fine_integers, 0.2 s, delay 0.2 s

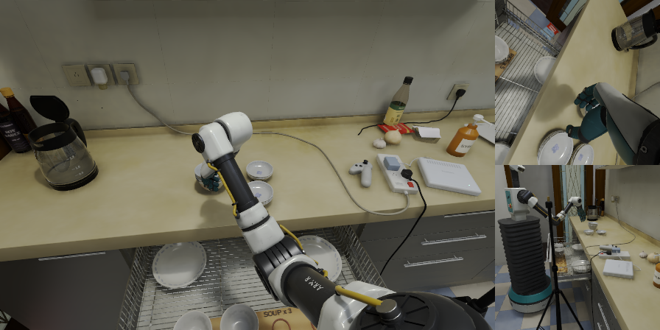R 531 -335 990, -4 -40 -92, 69 65 -31, 46, tips 15 16 124, 21 77 125, 4 77 125, -13 78 121, -28 80 109. Base. Head -38 37. Camera 72 -57 1487, 62 -49 -62, -61 -79 1
53125,-33544,98999,11119,27504,-5944,4578,1510,1640,12443,2074,7705,12513,419,7730,12484,-1252,7770,12135,-2768,7955,10940,0,0,0,-6609,6444

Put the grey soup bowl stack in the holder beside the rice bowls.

55937,-34166,99998,6681,27762,-7242,4592,1521,1618,12443,2051,7775,12513,422,7735,12481,-1250,7768,12138,-2774,7970,10939,1,18,-1,-6602,6444
